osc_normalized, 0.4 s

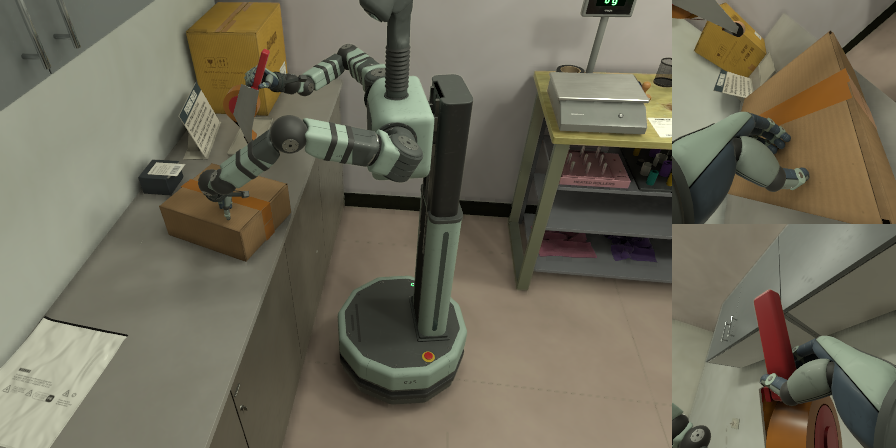R 462 -148 1227, 26 96 -4, 58 -12 81, 11, tips 23 28 103, 16 55 105, 3 48 103, -10 42 99. L 568 99 936, 1 0 -100, -10 100 0, 40, tips 13 -12 104, 17 -65 105, 4 -65 105, -10 -66 102. Base. Camera 247 1331 1895, 0 -77 -64, -100 4 -4

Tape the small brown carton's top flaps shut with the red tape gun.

[-0.158, -0.566, -0.075, 0.008, 0.074, -0.097, 0.99, 0.000, 0.000, 0.000, 0.000, 0.000, 0.000, 0.000, 0.000, 0.000, 0.001, -0.007, -0.002, 0.000, 0.000, 0.000, 0.000, 0.000, 0.000, -0.05, 0.000, -0.006, -0.006, 0.006, -0.003, 0.006, -0.009, -0.008, 0.005, 0.000, 0.000, 0.000, 0.000, 0.000, 0.000]
